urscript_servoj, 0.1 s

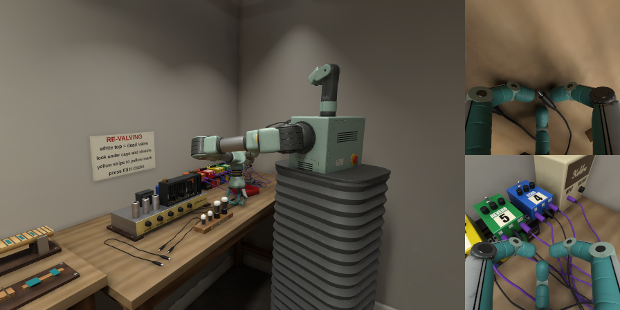R joints 94 10 -120 85 65 -93 -93, 701 -107 133, 78 -31 -54, -58 -67 -46, 20, tips 0 -18 132, 16 9 132, -15 9 133. L joints 81 35 -107 110 110 -94 116, 407 168 2, -14 8 -99, -97 -20 12, 24, tips 0 20 133, 18 -10 132, -17 -10 132. Torso joints 420. Base. Camera -562 928 482, 79 -59 -17, -60 -80 1
servoj([1.6340, 0.1820, -2.0937, 1.4762, 1.1303, -1.6176, -1.6209]) # right
rq_move(219) # right
set_thumb([0.000, -0.018, 0.132]) # right
set_index([0.016, 0.009, 0.132]) # right
set_middle([-0.015, 0.009, 0.133]) # right
servoj([1.4192, 0.6049, -1.8588, 1.9135, 1.9259, -1.6393, 2.0229]) # left
rq_move(212) # left
set_thumb([0.000, 0.020, 0.133]) # left
set_index([0.018, -0.010, 0.132]) # left
set_middle([-0.017, -0.010, 0.132]) # left
set_torso([0.420])
set_base([0.000, 0.000, 0.0000])

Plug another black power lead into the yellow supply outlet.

servoj([1.6345, 0.1764, -2.0890, 1.4741, 1.1544, -1.6338, -1.6077]) # right
set_index([0.015, 0.009, 0.132]) # right
servoj([1.4433, 0.6068, -1.8601, 1.9256, 1.9525, -1.6495, 2.0308]) # left
rq_move(220) # left
set_thumb([0.000, 0.016, 0.131]) # left
set_index([0.014, -0.008, 0.130]) # left
set_middle([-0.013, -0.007, 0.130]) # left
set_base([0.000, 0.000, 0.0001])
